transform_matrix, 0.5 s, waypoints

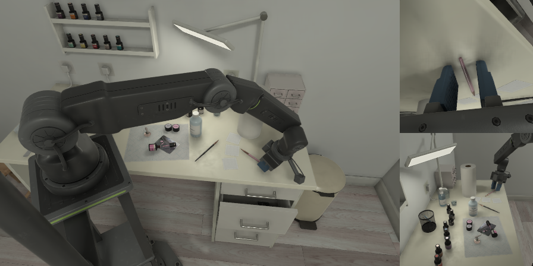R 541 -62 18, -8 33 -94, -97 -26 0, 28. Camera 74 -412 704, 35 62 -71, 87 -49 0
matrix: 0.242 -0.967 -0.084 0.541 -0.908 -0.256 0.333 -0.062 -0.343 -0.005 -0.939 0.018; gripper: 0.028

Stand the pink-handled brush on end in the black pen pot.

matrix: 0.242 -0.967 -0.082 0.542 -0.908 -0.256 0.333 -0.061 -0.342 -0.006 -0.940 0.016; gripper: 0.000
